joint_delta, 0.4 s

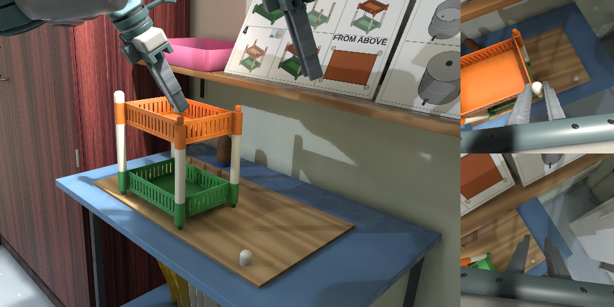R joints 115 60 -103 123 -96 99 -69, 548 -395 1164, 24 -30 -92, -78 -63 0, 31. L joints 84 4 -84 122 57 -98 88, 493 -131 1071, 45 -21 -87, -43 -90 0, 24. Torso joints 781. Base. Camera -186 -693 1275, 80 50 -34, 55 -84 4

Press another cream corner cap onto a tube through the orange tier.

L500505500498498502496476 B500500500
